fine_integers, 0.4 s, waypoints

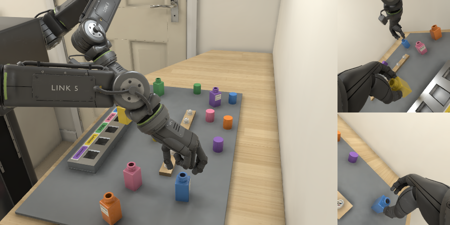R 676 -209 97, 0 0 -100, 100 9 0, 40, tips 12 13 105, 20 66 105, 5 66 105, -8 34 56, -18 33 50. L 473 -36 120, 0 0 -100, -98 19 0, 25, tips 13 -22 104, 20 -59 105, 6 -59 105, -8 -33 49, -18 -34 44. Base. Camera 786 -661 499, -25 83 -51, 96 27 -3
67600,-20919,9724,-21233,-23136,27,3975,1217,1348,10485,1984,6595,10528,516,6571,10536,-807,3380,5579,-1823,3304,4959,47252,-3554,12037,-20051,24183,-3,2470,1267,-2168,10429,2029,-5890,10504,584,-5906,10476,-823,-3343,4869,-1806,-3388,4371,0,0,0

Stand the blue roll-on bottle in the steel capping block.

67651,-20910,9672,-21260,-23113,17,3927,1226,1315,10488,1980,6594,10560,513,6590,10540,-810,3412,5523,-1799,3305,5043,42073,-8820,9707,-22073,22307,37,1123,1441,-4375,9676,1905,-4908,10242,521,-4838,10121,-824,-3438,4794,-1775,-3390,4358,-1,-2,1
